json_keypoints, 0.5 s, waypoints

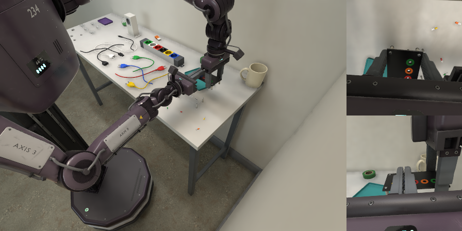R 528 262 953, 65 76 1, 76 -65 8, 2. L 588 234 933, 5 -5 -100, -66 -76 0, 59. Camera 523 -361 1416, -12 63 -77, 99 13 -5
{"right": {"points": [450.1, 170.8, 952.6, 520.0, 268.9, 952.4, 536.6, 254.6, 954.2]}, "left": {"points": [581.6, 240.0, 1052.3, 562.0, 204.3, 932.7, 613.7, 264.0, 932.4]}}

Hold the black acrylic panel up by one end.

{"right": {"points": [450.7, 170.3, 943.9, 520.3, 268.7, 943.6, 537.6, 253.8, 945.5]}, "left": {"points": [581.6, 239.7, 1052.4, 565.1, 207.7, 932.8, 610.5, 260.0, 932.6]}}
